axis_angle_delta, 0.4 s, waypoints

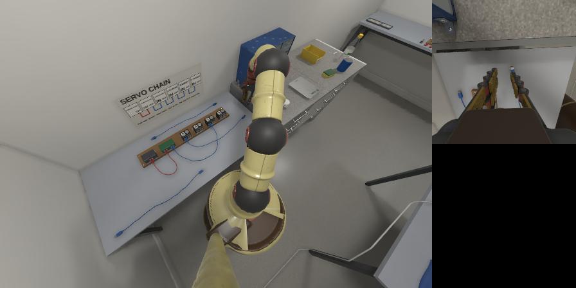R 565 -469 939, 0 0 -100, -100 -6 0, 32. Base. Camera 32 150 1728, 39 -26 -88, -55 -84 0

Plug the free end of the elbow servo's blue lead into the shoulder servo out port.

position: -3.9 4.2 -10.4; rotation: 0.01 0.00 1.00 8.5
